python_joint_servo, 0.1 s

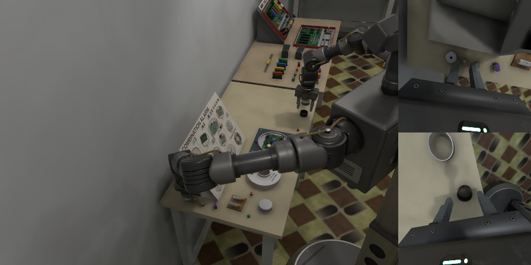R joints 88 30 -124 74 -56 7 23, 586 -321 50, 1 0 -100, -91 -42 -1, 58. L joints 85 63 -119 86 -44 9 55, 497 483 48, 13 -22 -97, -86 -51 0, 23. Torso joints 802. Base. Camera -350 964 1227, 64 -41 -65, -60 -79 -9
right.servo_j([1.542, 0.515, -2.162, 1.295, -0.973, 0.126, 0.394])
right.gripper.move(0.058)
left.servo_j([1.478, 1.095, -2.076, 1.495, -0.770, 0.152, 0.967])
left.gripper.move(0.023)
torso.move(0.802)
base.move(0.000, 0.000, 0.000)

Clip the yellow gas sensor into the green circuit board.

left.servo_j([1.474, 1.093, -2.076, 1.493, -0.766, 0.152, 0.968])
